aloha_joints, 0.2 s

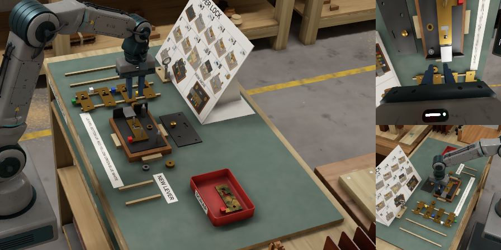R joints -11 16 7 102 -2 63 -68, 503 139 993, -1 0 -100, -100 4 1, 24. Torso joints 437. Base. Camera -87 -1337 2104, 37 70 -61, 90 -43 6
[-0.197, 0.273, 0.129, 1.778, -0.039, 1.104, -1.187, 0.22, 0.437, 0.000, 0.000, 0.000]

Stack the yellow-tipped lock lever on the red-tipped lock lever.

[-0.267, 0.375, 0.152, 1.636, -0.058, 1.141, -1.093, 0.22, 0.437, 0.000, 0.000, 0.000]
